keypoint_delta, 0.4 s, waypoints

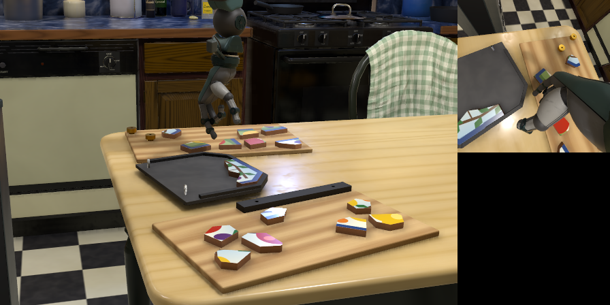R -3 366 1396, 37 80 -47, -65 58 48, 42, tips 15 8 125, 15 86 125, 6 44 74. Base. Camera 1198, 1 29 96, 100 -2 0

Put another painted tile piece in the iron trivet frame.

R480499546455504475502499503t500500500i500500500m500500499 B500500500
